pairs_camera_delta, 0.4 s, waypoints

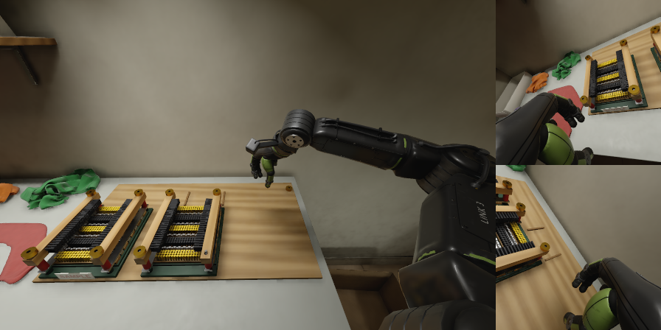R 46 42 585, 0 85 53, -47 -47 75, 39, tips 15 20 124, 24 74 125, 6 74 125, -10 40 66, -21 39 59. L -480 193 302, 0 84 55, 49 48 -73, 40, tips 15 -19 124, 24 -74 125, 6 -74 125, -10 -40 66, -21 -40 59. Base. Camera 586, 0 -84 -54

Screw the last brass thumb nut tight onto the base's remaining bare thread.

R: position x=+72 y=+22 z=+142 rotation rx=-0.1 ry=+5.1 rz=+3.8 grip=+1 thumb thumb_x=+0 thumb_y=-1 thumb_z=+0 index index_x=+0 index_y=+0 index_z=+0 middle middle_x=+0 middle_y=+0 middle_z=+0 ring ring_x=+0 ring_y=+0 ring_z=+0 little little_x=+0 little_y=+0 little_z=+0 | L: position x=+1 y=+0 z=+1 grip=-1 thumb thumb_x=+0 thumb_y=+0 thumb_z=+0 index index_x=+0 index_y=+0 index_z=+0 middle middle_x=+0 middle_y=+0 middle_z=+0 ring ring_x=+0 ring_y=+0 ring_z=+0 little little_x=+0 little_y=+0 little_z=+0 | base forward=+0 left=+0 turn_left=+0.0
